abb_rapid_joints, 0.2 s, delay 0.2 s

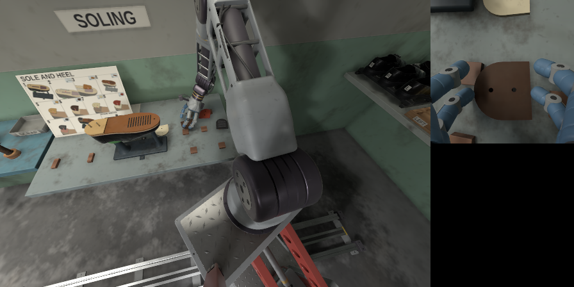R joints 20 56 100 49 47 -41, 792 -52 35, 4 57 -82, 94 -30 -17, 72, tips 18 -44 146, 18 44 146, -18 43 146, -18 -44 147. Torso joints 466. Base. Camera 241 148 644, 45 -33 -83, -60 -80 0
MoveAbsJ [20.4,56.3,99.8,48.8,47.2,-40.9], vmax, fine, tool0;
g_MoveTo 71.7;
Set_thumb [18.5,-44.1,146.4];
Set_index [18.4,43.5,146.4];
Set_middle [-18.4,43.3,146.2];
Set_ring [-18.4,-43.5,146.5];
Set_torso [465.8];
Set_base [0.0,0.0,0.0];

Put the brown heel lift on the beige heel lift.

MoveAbsJ [20.4,56.4,99.8,48.9,47.0,-41.1], vmax, fine, tool0;
g_MoveTo 57.0;
Set_thumb [18.4,-34.9,146.4];
Set_index [18.4,34.4,146.4];
Set_middle [-18.4,34.2,146.2];
Set_ring [-18.4,-34.4,146.5];
